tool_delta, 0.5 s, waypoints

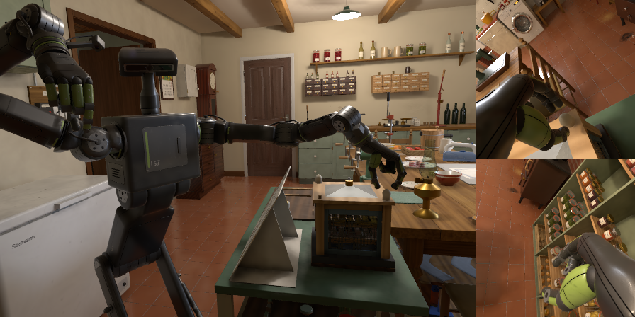R -299 27 608, 0 100 0, 71 0 -70, 22, tips 15 21 124, 15 72 125, 6 43 74, -10 40 66, -21 39 60. L 422 252 910, 3 100 -4, -98 4 21, 31, tips 15 -24 125, 24 -70 126, 6 -70 126, -10 -40 66, -21 -39 60. Base. Camera 514, -1 17 99, 100 4 0

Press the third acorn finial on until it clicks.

R500500500500500500499t500500500i500500500m500500500r500500500l500500500 L500500496500500500493t500495500i500504500m500504500r500500500l500499499 B500500500
